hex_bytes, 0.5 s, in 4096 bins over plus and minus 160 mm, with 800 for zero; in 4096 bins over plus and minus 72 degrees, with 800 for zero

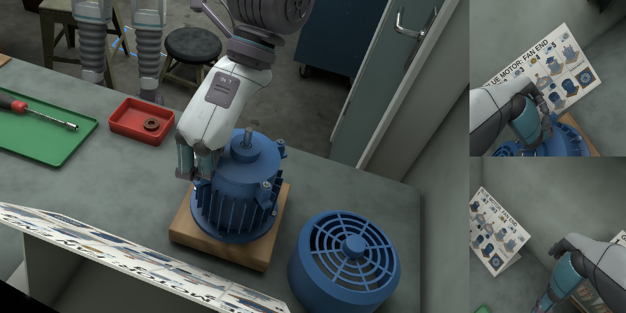R -383 257 433, 0 100 0, -4 0 -100, 119, tips 21 -14 152, 30 130 154, 6 130 155. L 9 439 380, 4 100 7, 42 -8 91, 0, tips 24 -46 134, 27 -70 136, 9 -55 80. Base. Camera 621, 9 73 67, 99 -12 0

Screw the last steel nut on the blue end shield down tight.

8008008008008008000008008008008008008008008008008027F37FE7F87E994FFFF800800800800800800800800800800800800
